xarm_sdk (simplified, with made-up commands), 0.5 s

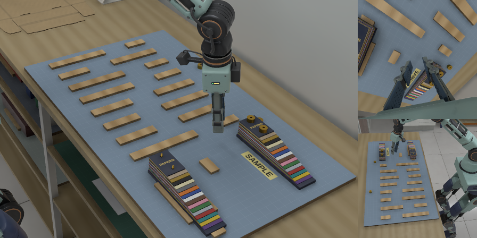R 559 -307 107, 16 3 -99, 65 75 13, 32. Base. Camera -142 -1113 894, 47 65 -60, 83 -55 5
arm.set_servo_cartesian([558.8, -307.3, 107.2, 172.6, 6.2, 138.5])
arm.set_gripper_position(199)
base.move(0.0, 0.0, 0.0)

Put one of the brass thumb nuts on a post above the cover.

arm.set_servo_cartesian([676.5, -286.1, 107.0, 175.3, 17.0, 172.4])
base.move(-0.1, -0.1, 0.0)
